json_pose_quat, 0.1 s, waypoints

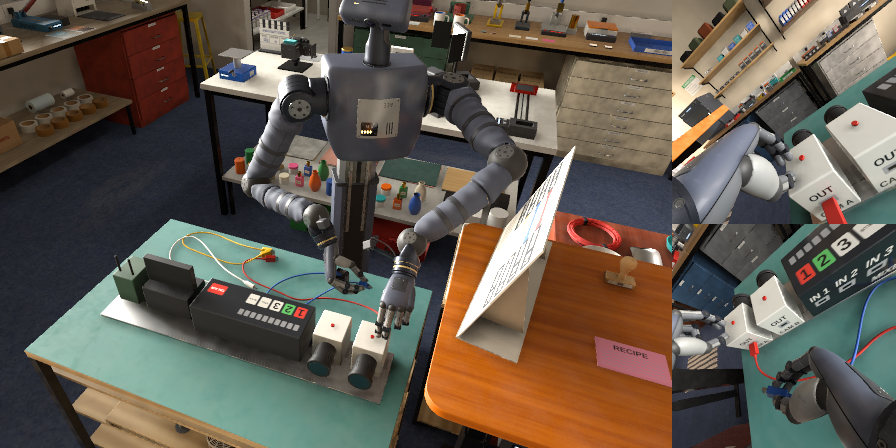R 439 -93 90, 41 84 -36, 55 -55 -63, 6, tips 15 34 124, 25 54 126, 6 57 125, -10 42 56, -22 41 51. L 626 -78 119, 31 -17 -94, -83 43 -35, 14, tips 16 -33 123, 23 -62 126, 6 -62 125, -9 -40 66, -21 -39 60. Base. Camera 1315 -339 979, -78 15 -60, 16 99 4
{"right": {"position": [0.439, -0.093, 0.090], "rotation": [0.451, -0.811, -0.152, -0.339], "gripper": 0.006, "thumb": [0.015, 0.034, 0.124], "index": [0.025, 0.054, 0.126], "middle": [0.006, 0.057, 0.125], "ring": [-0.010, 0.042, 0.056], "little": [-0.022, 0.041, 0.051]}, "left": {"position": [0.626, -0.078, 0.119], "rotation": [0.090, -0.511, 0.841, -0.155], "gripper": 0.014, "thumb": [0.016, -0.033, 0.123], "index": [0.023, -0.062, 0.126], "middle": [0.006, -0.062, 0.125], "ring": [-0.009, -0.040, 0.066], "little": [-0.021, -0.039, 0.060]}, "base": [0.000, 0.000, 0.000]}

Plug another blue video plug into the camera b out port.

{"right": {"position": [0.446, -0.101, 0.093], "rotation": [0.494, -0.796, -0.054, -0.346], "gripper": 0.000, "thumb": [0.018, 0.060, 0.113], "index": [0.020, 0.040, 0.120], "middle": [0.005, 0.045, 0.119], "ring": [-0.010, 0.043, 0.056], "little": [-0.021, 0.041, 0.051]}, "left": {"position": [0.624, -0.077, 0.109], "rotation": [0.088, -0.511, 0.842, -0.149], "gripper": 0.032, "thumb": [0.015, -0.014, 0.126]}, "base": [0.000, 0.000, 0.001]}
